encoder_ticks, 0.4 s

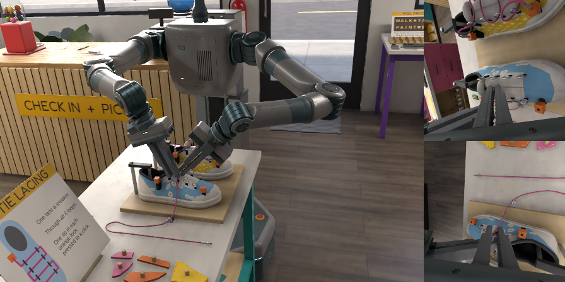R joints 90 -3 -88 55 -75 77 -130, 687 174 962, -9 35 -93, 9 -93 -36, 12. L joints 69 52 -68 98 -73 63 45, 643 184 946, 10 -69 -72, -11 71 -70, 5. Torso joints 679. Base. Camera 1606 740 1574, -82 -38 -43, -40 92 -6
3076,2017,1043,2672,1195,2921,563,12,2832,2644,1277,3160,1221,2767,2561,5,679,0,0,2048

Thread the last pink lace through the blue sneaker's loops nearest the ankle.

3115,2058,1051,2808,1181,2907,642,26,2840,2685,1288,3227,1212,2753,2603,0,679,0,0,2048
